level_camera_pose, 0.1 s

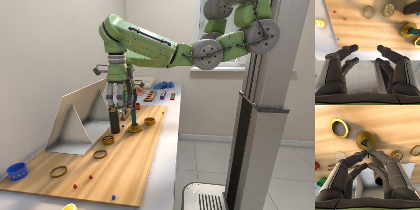R -152 313 843, 0 100 -1, -29 -1 -96, 1, tips 18 -7 147, 18 11 147, -18 7 146, -18 -7 146. L -137 211 592, 0 100 0, 17 0 98, 43, tips 19 30 146, 18 -30 147, -18 -30 147, -18 30 146. Base. Camera 1260, -1 34 94, 100 2 0
R462578461500600499471499404001t500500500i500500500m500500500r500500500 L466553398500600500517500598043t500500500i500500500m500500500r500500500 B500500500

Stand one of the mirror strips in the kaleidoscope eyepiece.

R462578461500600499471499404003t500499499i500501499m500501499r500499499 L466553398500600500517500598044r500501500
